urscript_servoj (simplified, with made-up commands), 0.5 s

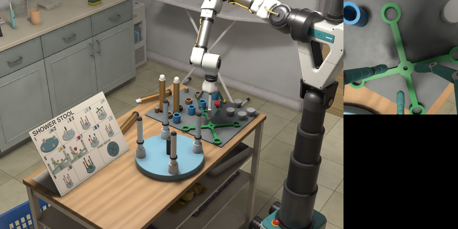R joints 32 101 -84 118 -110 41 105, 186 -457 76, 0 1 -100, -20 98 0, 57, tips 0 -35 199, 30 18 199, -30 17 199. Torso joints 541. Base. Camera 1701 923 1383, -57 -62 -54, -74 67 0
servoj([0.5615, 1.7578, -1.4694, 2.0575, -1.9225, 0.7080, 1.8400])
rq_move(172)
set_thumb([0.000, -0.035, 0.199])
set_index([0.030, 0.018, 0.199])
set_middle([-0.030, 0.017, 0.199])
set_torso([0.541])
set_base([0.000, 0.000, 0.0000])

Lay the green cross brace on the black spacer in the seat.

servoj([0.5386, 1.7009, -1.4978, 2.0123, -1.9824, 0.6730, 1.8859])
set_base([0.000, 0.000, -0.0001])
